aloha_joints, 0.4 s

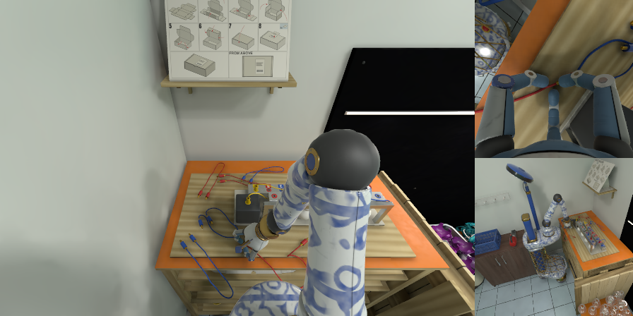R joints 2 26 9 144 94 18 -96, 369 126 881, 16 39 -91, 97 10 21, 19, tips 0 -18 133, 15 8 133, -15 8 133. Torso joints 573. Base. Head 0 40. Camera 25 151 1607, 76 0 -64, 0 -100 0
[0.039, 0.449, 0.156, 2.516, 1.644, 0.311, -1.669, 0.13, 0.000, -0.018, 0.133, 0.015, 0.008, 0.133, -0.015, 0.008, 0.133, 0.573, 0.000, 0.000, 0.000, 0.002, 0.700]

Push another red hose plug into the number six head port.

[0.039, 0.449, 0.156, 2.516, 1.644, 0.312, -1.669, 0.05, 0.000, -0.014, 0.131, 0.010, 0.005, 0.131, -0.010, 0.005, 0.131, 0.573, 0.000, 0.000, 0.000, 0.002, 0.701]
